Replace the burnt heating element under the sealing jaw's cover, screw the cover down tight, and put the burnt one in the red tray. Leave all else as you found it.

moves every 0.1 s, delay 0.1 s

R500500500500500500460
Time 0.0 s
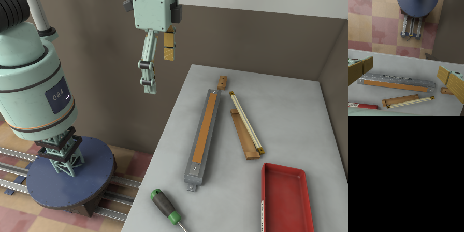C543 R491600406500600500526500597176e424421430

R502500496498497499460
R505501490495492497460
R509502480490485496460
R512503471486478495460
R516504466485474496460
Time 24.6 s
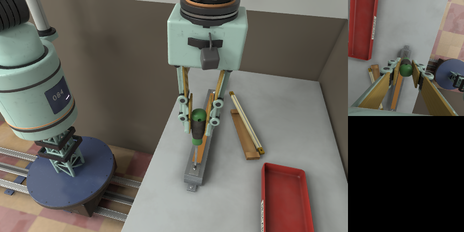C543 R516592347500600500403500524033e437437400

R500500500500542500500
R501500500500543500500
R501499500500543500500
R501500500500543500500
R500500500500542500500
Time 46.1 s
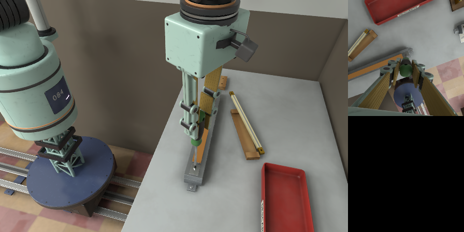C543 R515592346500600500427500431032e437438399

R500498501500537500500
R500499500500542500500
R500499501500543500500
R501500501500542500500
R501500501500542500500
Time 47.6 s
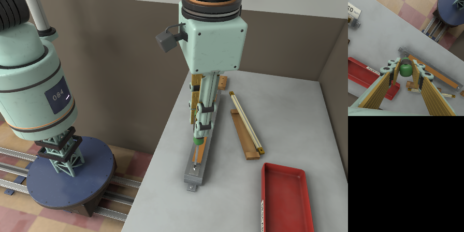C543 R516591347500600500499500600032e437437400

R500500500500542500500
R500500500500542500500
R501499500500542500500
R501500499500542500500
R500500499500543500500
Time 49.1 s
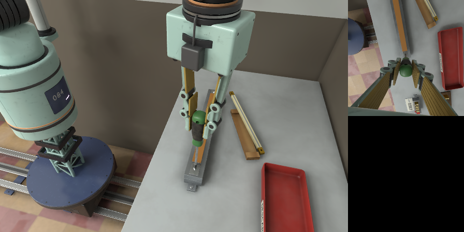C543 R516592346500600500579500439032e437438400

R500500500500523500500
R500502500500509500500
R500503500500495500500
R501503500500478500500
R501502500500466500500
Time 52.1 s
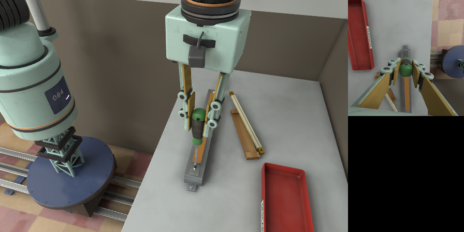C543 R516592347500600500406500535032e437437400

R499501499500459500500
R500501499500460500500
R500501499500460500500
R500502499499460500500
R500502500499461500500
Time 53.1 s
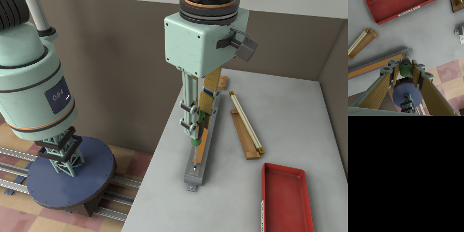C543 R515592346500600500432500427032e437438399

hold
R501500500500507500500
R500498500500516500500
R500498501500528500500
R500498501500537500500
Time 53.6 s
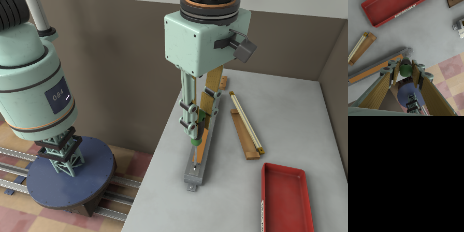C543 R515592346500600500421500438032e437437400

R501499501500541500500
R500500501500542500500
R500500501500542500500
R500500500500543500500
R501499500500543500500
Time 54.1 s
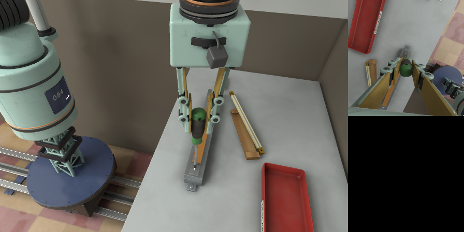C543 R515592347500600500401500516032e436437400

R501499500500542500500
R501500501500542500500
R501500501500542500500
R501500500500543500500
R501499500500543500500
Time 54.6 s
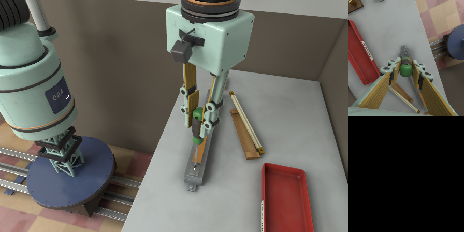C543 R516591347500600500434500575032e437437400

R500500500500543500500
R500500500500542500500
R501500500500542500500
R501500500500543500500
R501500499500543500500
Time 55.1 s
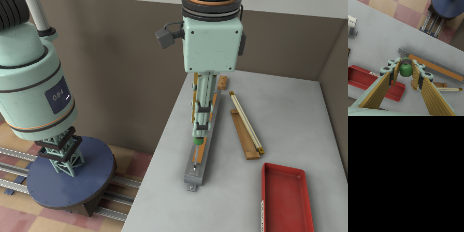C543 R516591347500600500506500600032e437437400

R500500499500543500500
R500500499500542500500
R500500499500542500500
R500499499500543500500
R500499499500543500500
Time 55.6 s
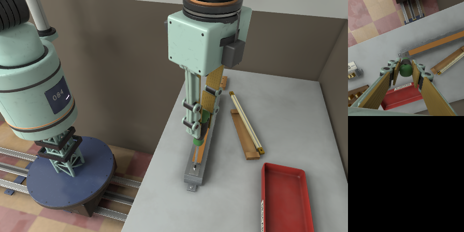C543 R516592346500600500574500567032e437438400

R500500500500542500500
R500500499500542500500
R500500499500542500500
R500500499500543500500
R500500500500543499500
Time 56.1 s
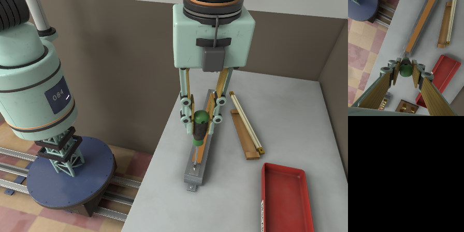C543 R516591346500600500600500497032e437438400

R499499500500543499500
R499499500500542500500
R499500499500541500500
R500501500500534500500
R499500500500524500500
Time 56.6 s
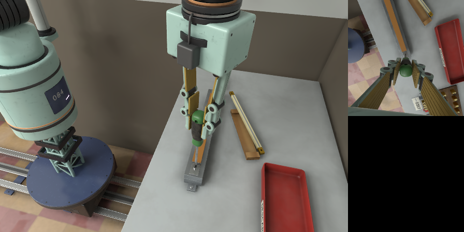C543 R516592346500600500570500429032e437438400

R500501500500508500500
R500503500500494500500
R501503500500478500500
R501502501500467500500
R501501500500461500500
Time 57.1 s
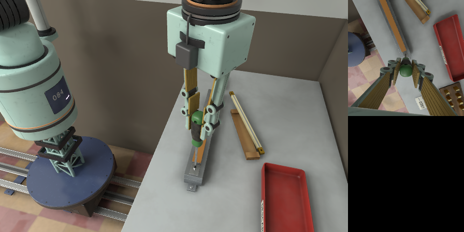C543 R516592346500600500575500433032e437438399

R500501501500459500500
R500501500500459500500
R500501501500460500500
R501501500500460500500
R500501501500460500500
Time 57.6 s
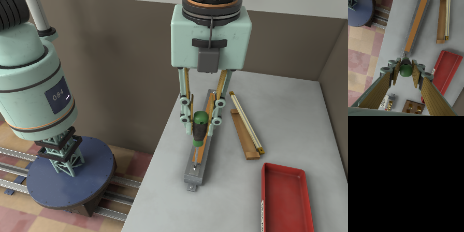C543 R516592346500600500600500500032e437438400

R500501501500460500500
R500501501500460500500
R500501501500460500500
R500501501500459500500
R500502501500460500500
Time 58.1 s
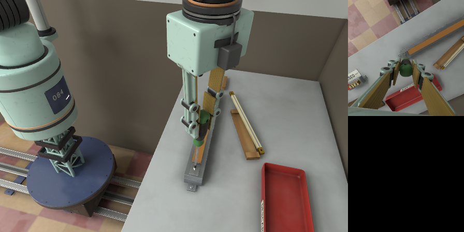C543 R516592346500600500575500567032e437438400

R500502500500460500500
R500501500500460501500
R500501500500460500500
R499501501500460500500
R499501501500460500500
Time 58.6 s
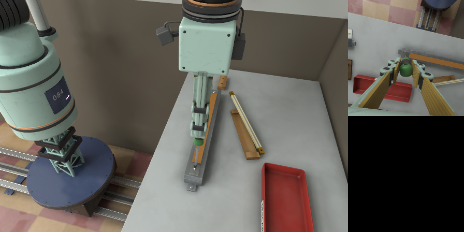C543 R516592347500600500504500600032e437437400

R499501500500460500500
R500501500500460500500
R500501500500460501500
R500501500500460501500
R499501500500460500500
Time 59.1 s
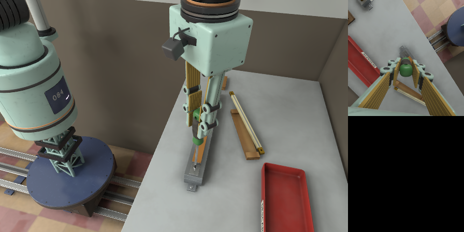C543 R516592347500600500442500581032e437437400

R499501499500460500500
R499501499500460500500
R500501499500460500500
R499501499500460500500
R500501499500460500500
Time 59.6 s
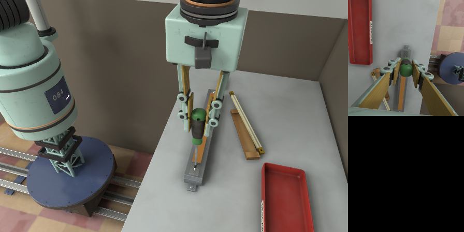C543 R515592347500600500401500515032e437437400

R500501499500460500500
R500501499500461500500
R500501500500468500500
R500501500500477500500
R500501500500487500500
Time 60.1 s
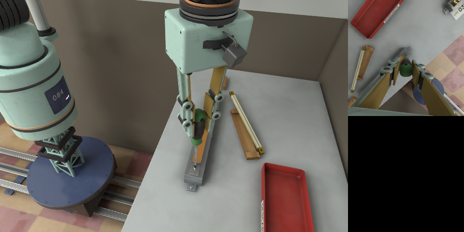C543 R515592346500600500409500458032e437437400

hold
hold
hold
R500497500
R500492501500501500500
R501485503500506500500
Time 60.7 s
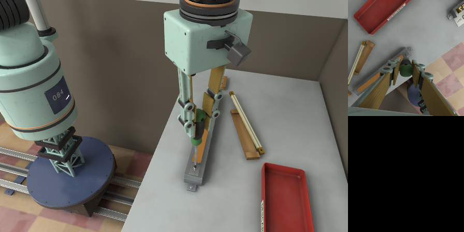C543 R515592346500600500413500451032e436437400

R502483506500512500500
R503487512500521500500
R504493518500529500500
R506497521500535500500
R507499522500536501500
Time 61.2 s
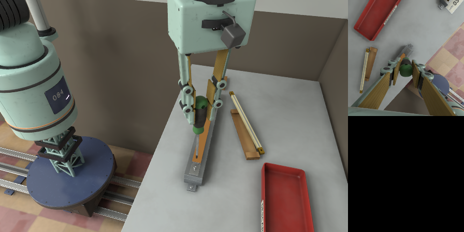C543 R516586351500600500402500478032e434434404

R506500522501537501500
R506501522501537500500
R506500522501538499500
R506500522501538500500
R506499522501537500500
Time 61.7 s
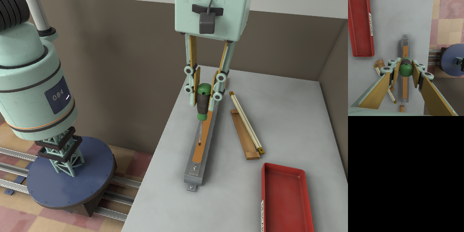C543 R519586362500600500410500544032e435433410

R507499522500537500500
R507499522500537500500
R507500522501538500500
R506500521501537500500
R506500521501537499500
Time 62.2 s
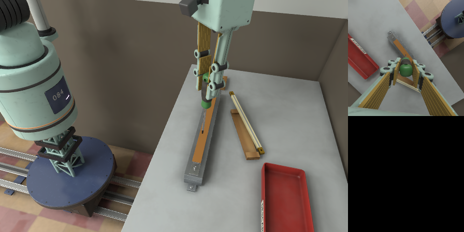C543 R523585374500600499458500591032e437432416

R506500522500538500500
R506500521501538500500
R506500521501537500500
R506499521501537500500
R506500522501537500500
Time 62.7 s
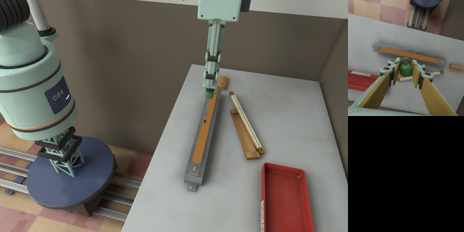C543 R526585385500600500524500597032e438431421

R506500521500538500500
R506500521500538500500
R506499521501537500500
R506500521501537499500
R506500521501537499500
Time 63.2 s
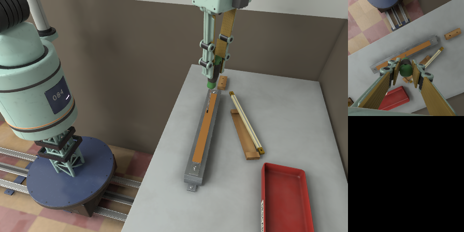C543 R529585396499600500580501560032e439430427

R505500522501538500500
R505500521501538500500
R506500521501537500500
R506499521500537500500
R505499521500537500500
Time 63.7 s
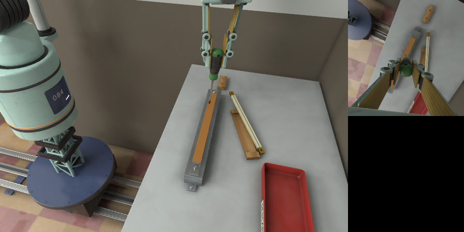C543 R532585407500600500600500496032e440430432

R505500521501538500500
R505500521501538500500
R505500521501537500500
R505500522500537500500
R505500522500538499500
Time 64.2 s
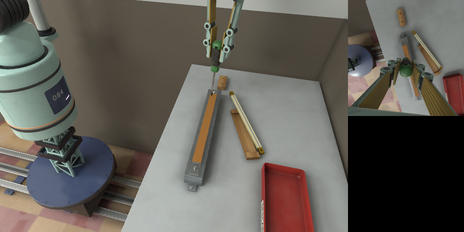C543 R534585418500600500575500434032e442430437

R505500522501538499500
R505500521501536500500
R504502518501531500500
R504505515501526500500
R502506509501516500500
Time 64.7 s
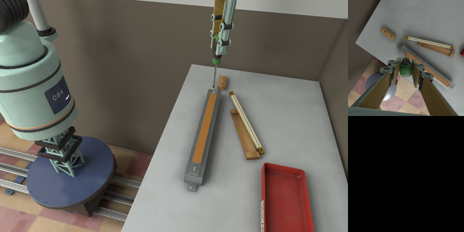C543 R537586429500600500520500402032e443430443

R501505505501508500500
hold
hold
hold
R501503500499500500500
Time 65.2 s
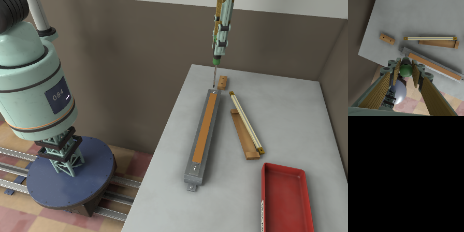C543 R537588431500600501504501400032e444431443

R502506500
R503509500
R502509500
R502508501
R501505500
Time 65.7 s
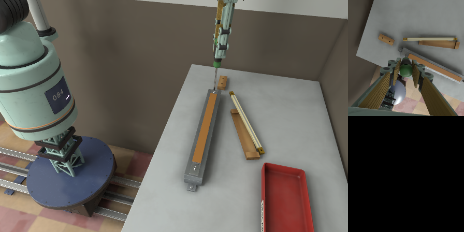C543 R538591431500600500504500400032e447433443

R500504500500496499500
R500504500500489499500
R501503500500477500500
R502503500500466500500
R501503500500459500500
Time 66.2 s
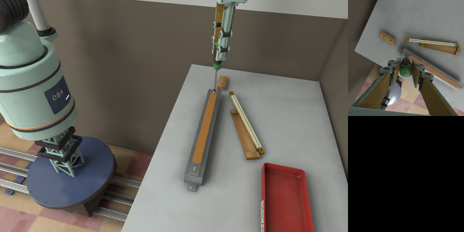C543 R538593432500600500521500402032e448433443

R501503500500458499500
R501503500500458500500
R502503500500458500500
R501503501500458500500
R501503501499458499500
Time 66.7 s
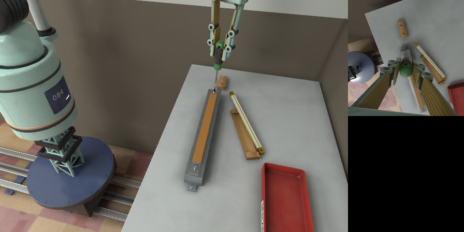C543 R539593432500600500581501442032e448434443

R501502501499458499500
R501502501500458500500
R501502501500458500500
R501502501500458499500
R500502501500459499500
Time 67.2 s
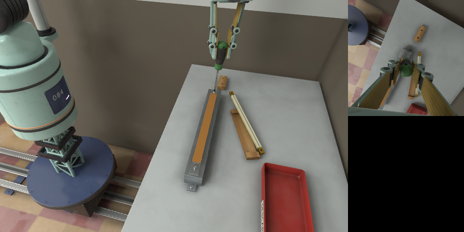C543 R539593432499600500599501514032e449434444

R501502501500459499500
R501502501500458500500
R500502502500458499500
R500502501500458499500
R499502501501458499500
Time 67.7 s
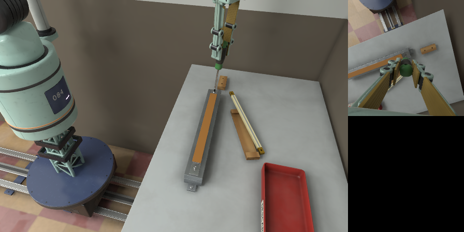C543 R539593433499600499563501577032e449434444

R500502501501458500500
R499502501501458500500
R499502501501458500500
R499502501501458500500
R499502501501458500500
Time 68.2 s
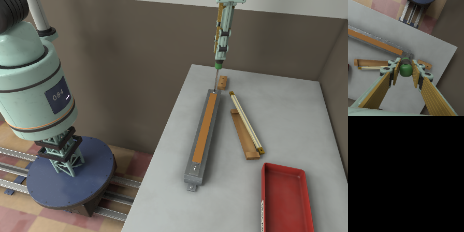C543 R539593433500600499493501600032e448434445

R499502501501459500500
R498502500501459500500
R499502500501458500500
R498502499501458500500
R499502499500458500500
